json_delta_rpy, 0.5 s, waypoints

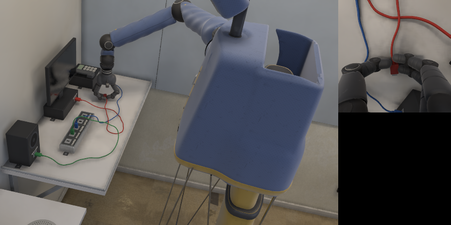R 713 -569 15, 2 -4 -100, 92 40 1, 7, tips 0 -19 158, 15 4 159, -15 19 160. Base. Camera 25 1228 1289, 14 -81 -57, -96 -25 13

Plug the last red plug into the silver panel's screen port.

{"arm": {"position": {"x": 0.0, "y": 0.1, "z": 21.9}, "rotation": {"roll": 0.1, "pitch": 0.1, "yaw": 0.0}, "grip": 0.00, "thumb": {"thumb_x": 0.0, "thumb_y": 16.1, "thumb_z": -8.1}, "index": {"index_x": 0.0, "index_y": -12.1, "index_z": -7.1}, "middle": {"middle_x": 0.0, "middle_y": -15.0, "middle_z": -7.1}}, "base": {"forward": -0.1, "left": 0.0, "turn_left": 0.0}}
